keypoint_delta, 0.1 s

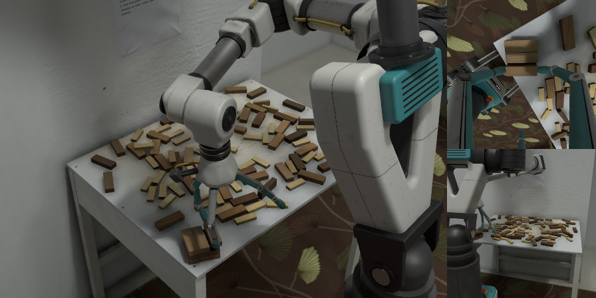R 4 828 857, 7 100 2, 23 -3 97, 139, tips 0 -44 200, 39 22 200, -119 69 177. Base. Camera 881, 1 59 81, 100 -1 0

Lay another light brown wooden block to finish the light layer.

R498509500503499514497500485t500504500i496496499m500500500 B500500500
